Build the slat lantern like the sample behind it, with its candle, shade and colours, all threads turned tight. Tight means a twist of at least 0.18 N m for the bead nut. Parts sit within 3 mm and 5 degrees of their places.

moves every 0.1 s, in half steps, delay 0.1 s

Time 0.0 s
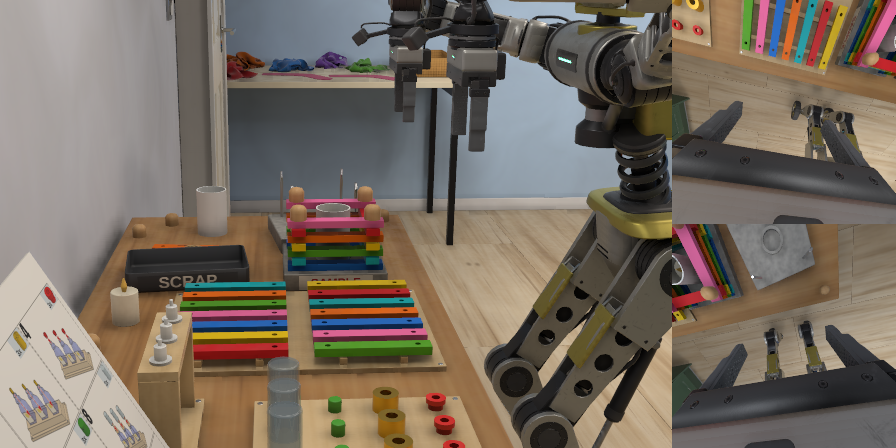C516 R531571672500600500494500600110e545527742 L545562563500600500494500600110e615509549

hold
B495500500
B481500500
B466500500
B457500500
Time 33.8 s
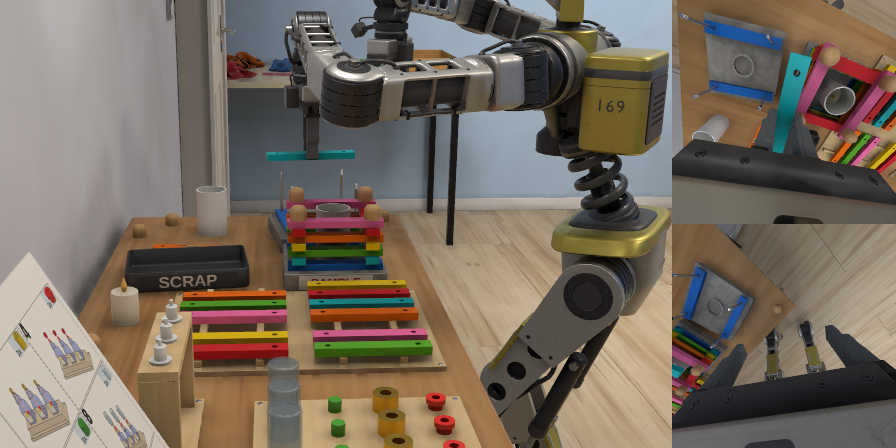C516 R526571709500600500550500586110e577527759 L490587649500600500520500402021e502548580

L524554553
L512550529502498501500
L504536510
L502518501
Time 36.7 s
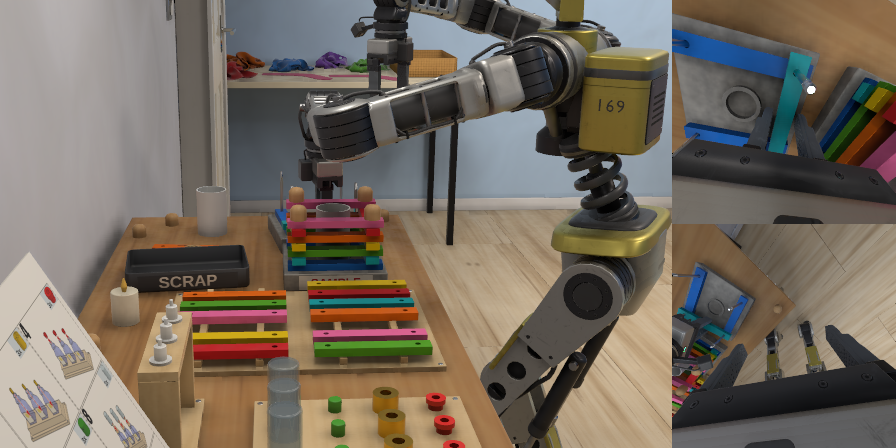C516 R526571709500600500550500586110e577527759 L494620656501600500521500402032e503562585

L500496500
L500476500
L499450497
L501432486499502502500
L505426472498504499500
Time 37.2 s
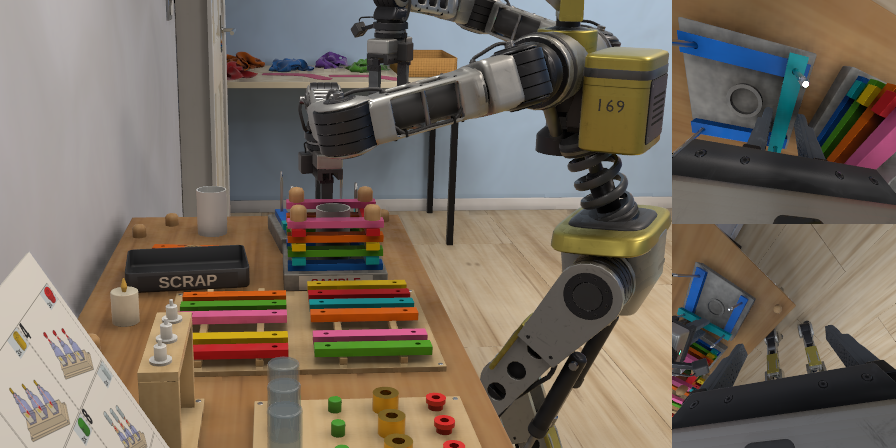C516 R526571709500600500550500586110e577527759 L494612656500600500521500402032e502558583

L508432452498504499500
L511442433500504500500
L514456415500504500500
L517468403500504500500
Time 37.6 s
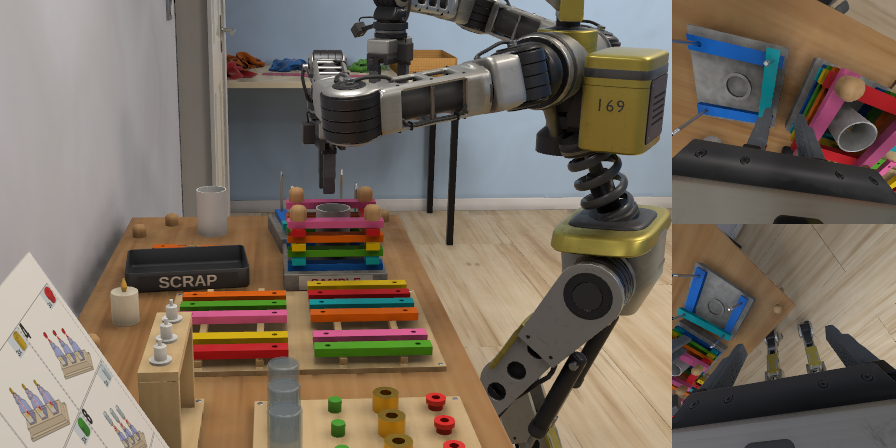C516 R526571709500600500550500586110e577527759 L496598644500600500518500402032e508552571

L518482395500506500500
L519492392
L519502393498504499500
L519508393498504499500
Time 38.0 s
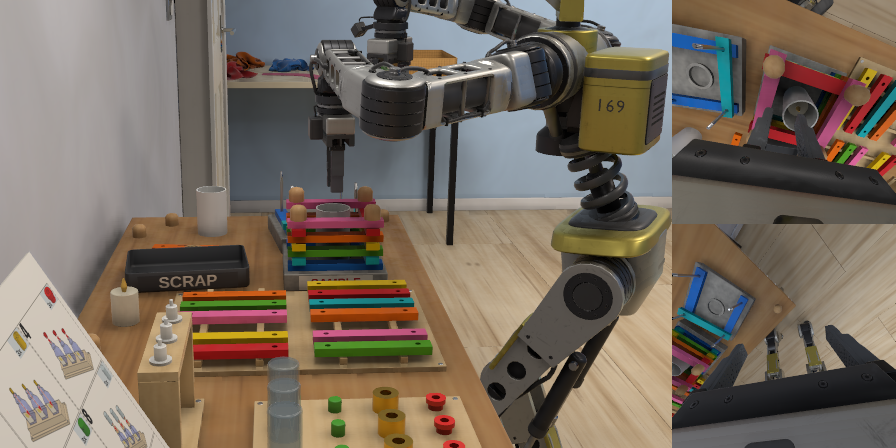C516 R526571709500600500550500586110e577527759 L500595621499600500515500401032e526546551

L519514393498504499500
L519520393498504499500e609470447
L518526395500506500500
L517530397
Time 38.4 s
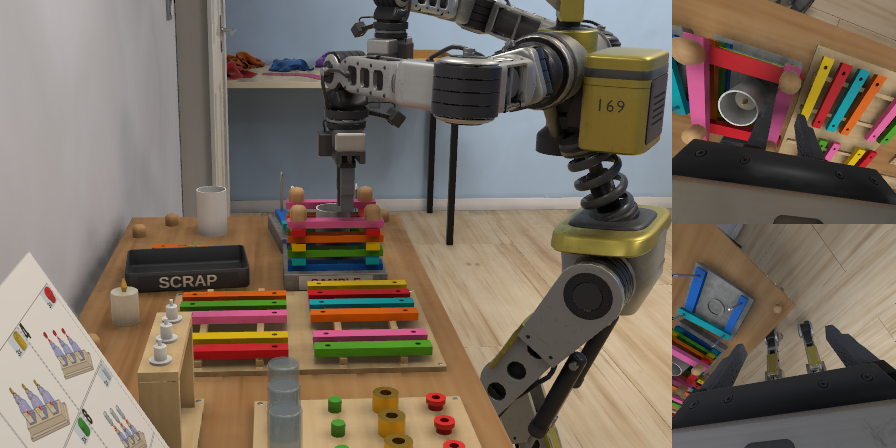C516 R526571709500600500550500586110e577527759 L503598601500600500512500401032e543540541

L517538397498504499500
L517544403498504499500
L514552415500504500500e555488496
L511556429500504500500e535494499
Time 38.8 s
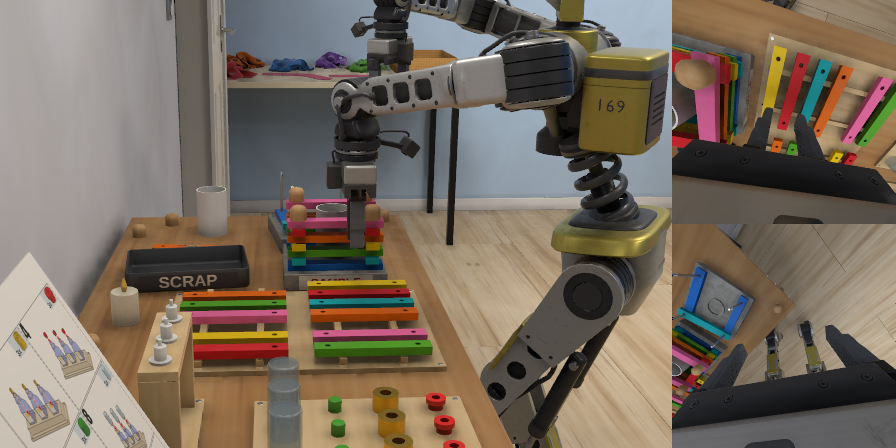C516 R526571709500600500550500586110e577527759 L507606579500600500508500400032e563534537

L507550455e513500499
L504536480
L500518496
L500506500
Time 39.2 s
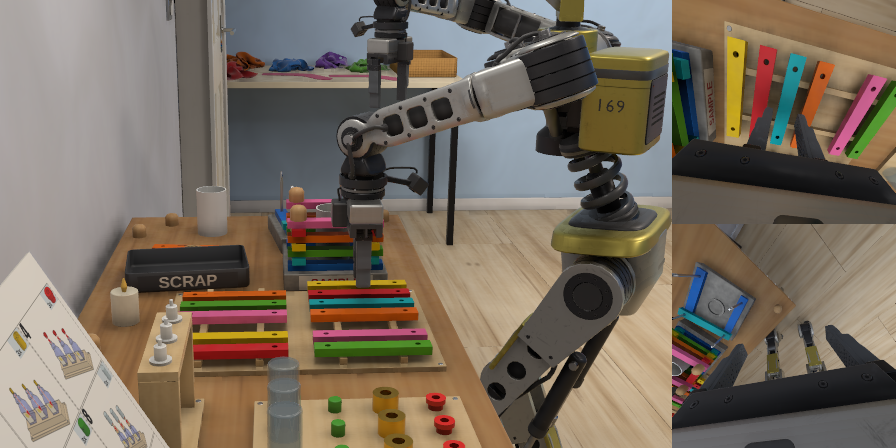C516 R526571709500600500550500586110e577527759 L509616568500600500507500400032e567534536

hold
hold
L502516501
L503532499
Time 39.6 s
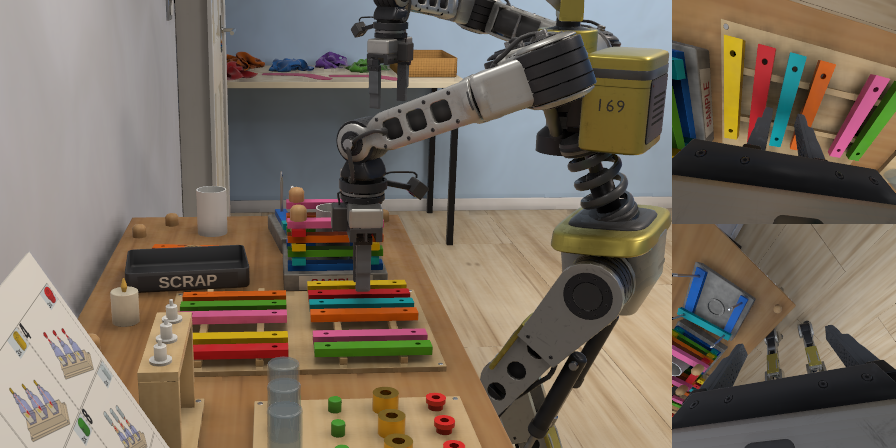C516 R526571709500600500550500586110e577527759 L509619568500600500507500400032e566534536

L501538498
L500532500
L500518500
L500506500
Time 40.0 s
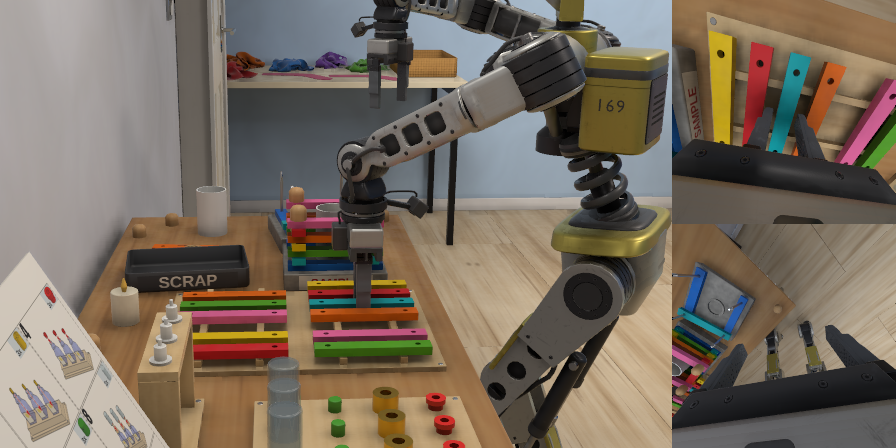C516 R526571709500600500550500586110e577527759 L509625568500600500507500400032e564534536

hold
L500500500500500500468
hold
hold
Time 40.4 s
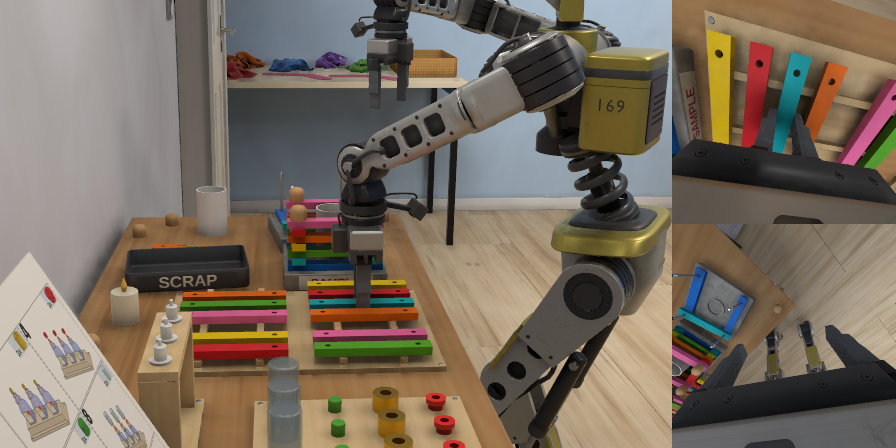C516 R526571709500600500550500586110e577527759 L509625568500600500507500400021e563534537

hold
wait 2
L500476500
L499450502
L499432508e529496498
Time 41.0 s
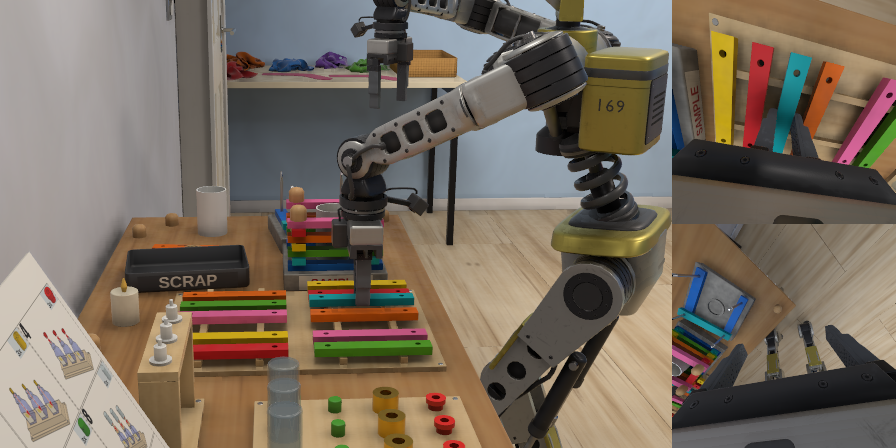C516 R526571709500600500550500586110e577527759 L509622568500600500507500400021e564534537

L497422518500498500500e522498500
L493420540e500502500
L489426560500496500500e477510499
L484436578
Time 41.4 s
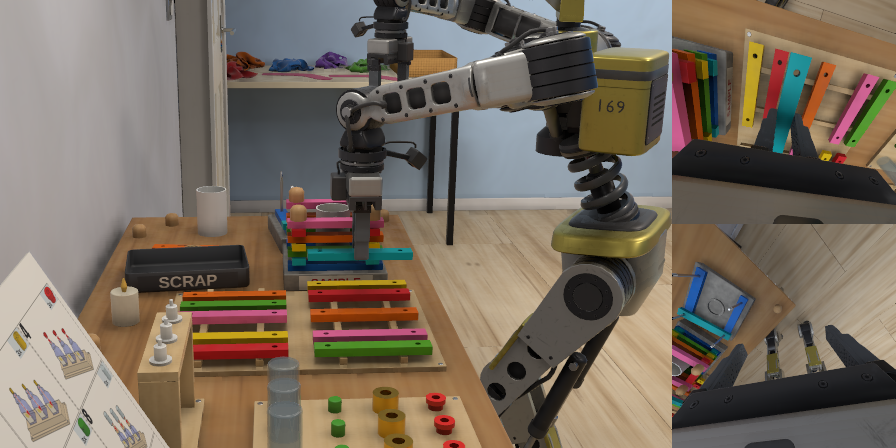C516 R526571709500600500550500586110e577527759 L508605574500600500508500400021e568533536

L482446588501496498500
L481456596501496498500
L482462600500496500500
L481468602
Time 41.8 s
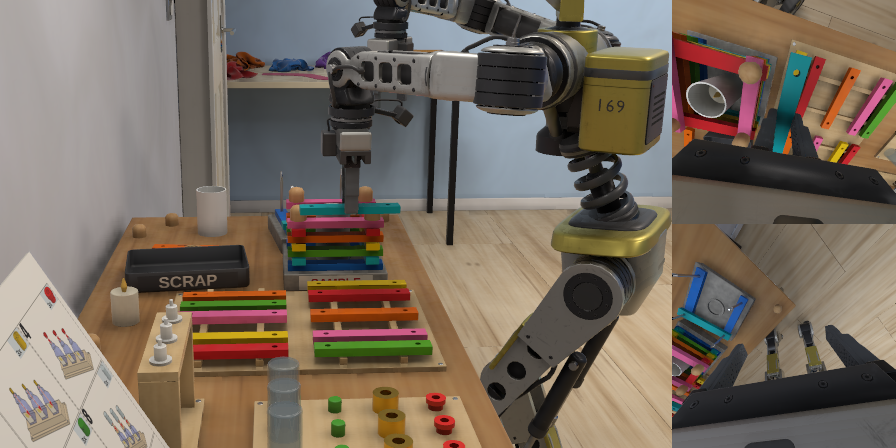C516 R526571709500600500550500586110e577527759 L504592596500600499511499401021e547538539

L481474602502496501500
L480478604
L479482606500496500500
L479486606500496500500
